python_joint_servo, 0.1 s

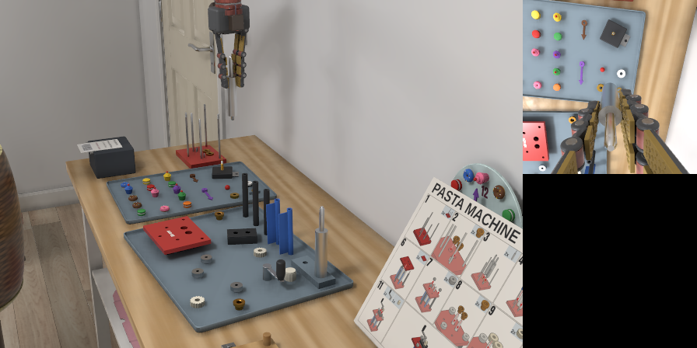R joints 7 32 18 65 0 64 88, 745 -86 300, 1 -1 -100, 100 -9 1, 23. Torso joints 311. Base. Camera -209 -1566 745, 54 76 -37, 81 -58 -1
arm.servo_j([0.120, 0.565, 0.319, 1.126, -0.006, 1.118, 1.543])
arm.gripper.move(0.023)
torso.move(0.311)
base.move(0.000, 0.000, 0.000)

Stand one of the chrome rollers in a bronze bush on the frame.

arm.servo_j([0.045, 0.597, 0.306, 1.091, 0.002, 1.133, 1.598])
arm.gripper.move(0.018)
